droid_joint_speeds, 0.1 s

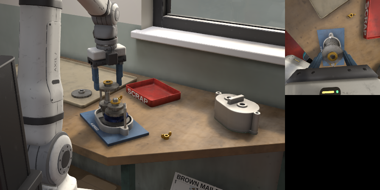R joints 5 8 115 0 57 -45, 482 -36 134, 0 0 -100, 65 -76 0, 68. Torso joints 342. Camera -571 -336 573, 90 16 -40, 18 -98 0

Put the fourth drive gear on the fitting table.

[0.38, 0.22, -0.36, 0.00, 0.15, -0.38, 0.47, 0.000]
